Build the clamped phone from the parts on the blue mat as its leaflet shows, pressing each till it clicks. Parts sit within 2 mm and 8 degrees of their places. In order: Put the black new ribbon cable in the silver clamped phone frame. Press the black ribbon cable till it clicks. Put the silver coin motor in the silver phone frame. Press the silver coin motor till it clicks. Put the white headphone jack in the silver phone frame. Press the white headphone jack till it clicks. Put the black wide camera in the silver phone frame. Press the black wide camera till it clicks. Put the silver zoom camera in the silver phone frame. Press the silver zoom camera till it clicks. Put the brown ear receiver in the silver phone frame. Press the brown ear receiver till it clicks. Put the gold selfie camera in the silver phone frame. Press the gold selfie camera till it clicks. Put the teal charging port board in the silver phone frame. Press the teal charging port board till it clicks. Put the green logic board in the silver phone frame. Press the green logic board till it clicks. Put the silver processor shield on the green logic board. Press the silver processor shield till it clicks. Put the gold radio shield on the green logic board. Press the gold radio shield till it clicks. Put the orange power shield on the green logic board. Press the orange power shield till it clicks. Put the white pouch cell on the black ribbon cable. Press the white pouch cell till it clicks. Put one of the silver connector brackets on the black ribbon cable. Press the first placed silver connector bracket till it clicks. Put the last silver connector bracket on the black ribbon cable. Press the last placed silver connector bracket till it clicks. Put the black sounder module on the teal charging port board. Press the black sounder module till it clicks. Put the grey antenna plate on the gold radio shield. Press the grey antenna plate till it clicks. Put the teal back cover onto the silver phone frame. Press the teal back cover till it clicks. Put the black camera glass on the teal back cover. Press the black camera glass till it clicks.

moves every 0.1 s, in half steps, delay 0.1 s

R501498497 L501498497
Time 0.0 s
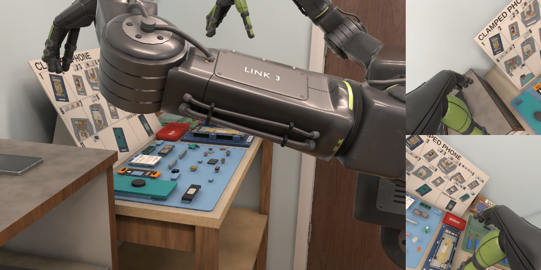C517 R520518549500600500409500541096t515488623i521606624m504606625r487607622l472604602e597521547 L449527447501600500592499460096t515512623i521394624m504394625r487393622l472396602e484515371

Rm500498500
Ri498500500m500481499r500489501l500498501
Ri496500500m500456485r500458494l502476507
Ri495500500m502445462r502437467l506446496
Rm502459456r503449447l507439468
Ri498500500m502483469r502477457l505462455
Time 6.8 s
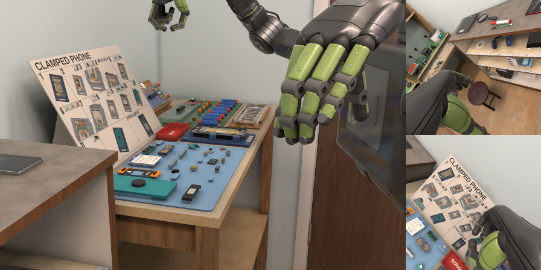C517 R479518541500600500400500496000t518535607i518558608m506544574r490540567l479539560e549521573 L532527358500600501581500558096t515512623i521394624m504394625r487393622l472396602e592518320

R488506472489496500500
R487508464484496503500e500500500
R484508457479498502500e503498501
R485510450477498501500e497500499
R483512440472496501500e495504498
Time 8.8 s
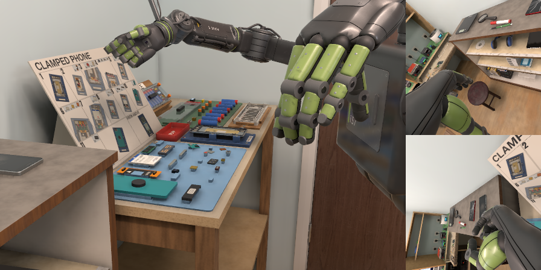C517 R459517476498482402414551493000t518535607i518558608m506544574r490540567l479539560e542528569 L532527358500600501581500558096t515512623i521394624m504394625r487393622l472396602e592518320

R437526531419540437500
R444522541413542435500
R457504542407538435500e490498491
R473484538402532439500e493492494
R490468528400526445500e492486492
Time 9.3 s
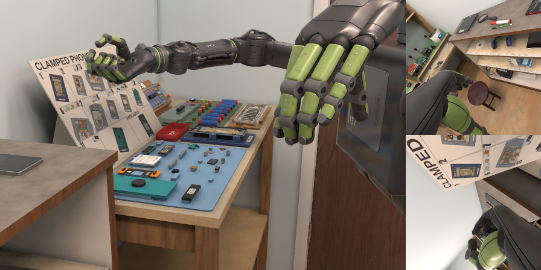C517 R442520486442436449448577463000t518535607i518558608m506544574r490540567l479539560e539531567 L532527358500600501581500558096t515512623i521394624m504394625r487393622l472396602e592518320

R503468518402522448500e492482491
R513470514404518454500e494476492
R517480510407516455500e494478492
R520494507409516456500e494480492
R519512505411518455500e490484487
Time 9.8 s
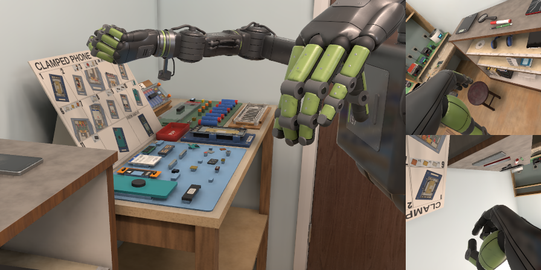C517 R441514493411459518466537414000t518535607i518558608m506544574r490540567l479539560e537526565 L532527358500600501581500558096t515512623i521394624m504394625r487393622l472396602e592518320

R514528507414522456500e487490486
R507542506418526455500e484492483
R500556504420528456500e480496478
R495566504425532456500e476504475
R494572502427536457500e473512472
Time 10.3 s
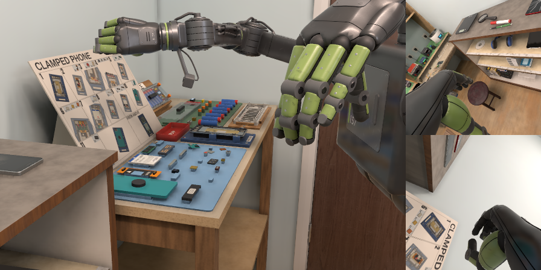C517 R444526496414524545450482415000t518535607i518558608m506544574r490540567l479539560e534523560 L532527358500600501581500558096t515512623i521394624m504394625r487393622l472396602e592518320

R497576497433538459500e472514471
R500574496438540461500e475512472
R504572494444540465500e478512475
R508566492447540468500e481510476
R511560489453540470500e480514474
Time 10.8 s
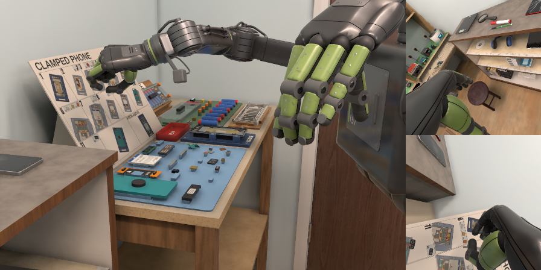C517 R444549494449578537416466458000t518535607i518558608m506544574r490540567l479539560e527526553 L532527358500600501581500558096t515512623i521394624m504394625r487393622l472396602e592518320

R515554489460540472500e480516474
R515548489465538474500e483512475
R515542489469536478500e487510480
R516536491474532481500e488514481
R516528491478528483500e492508486
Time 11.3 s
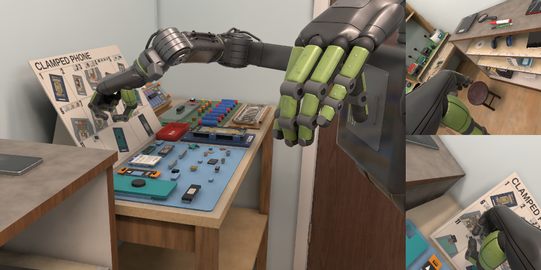C517 R449565490482597516402482502000t518535607i518558608m506544574r490540567l479539560e523530547 L532528357500600501581499558096t515512623i521394624m504394625r487393622l472396602e592518320

R514526492483526486500
R515522494486522487500
R511514495489518489500
R507512497492514492500
R506506498494508496500
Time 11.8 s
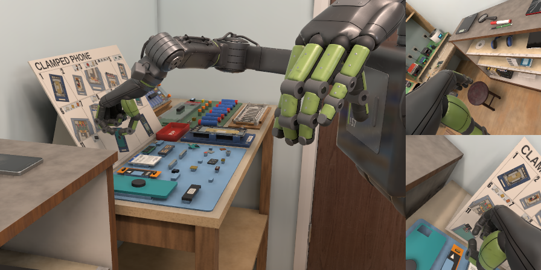C517 R453572487498600503404497527000t518535607i518558608m506544574r490540567l479539560e521532543 L532527357500600501581500558096t515512623i521394624m504394625r487393622l472396602e592518320

R504502500497504497500
hold
hold
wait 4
R502498504
hold
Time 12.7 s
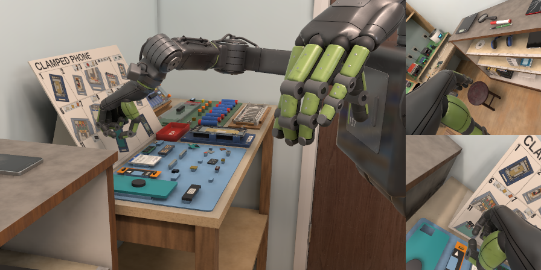C517 R454573486500600500405500531000t518535607i518558608m506544574r490540567l479539560e520533543 L532527357500600501581500558096t515512623i521394624m504394625r487393622l472396602e592518320

hold
R521496508t500502499i500498500
R541500515t500504499i501495500
R552518519t500504500e519506533
R552540519i501495500e519516535
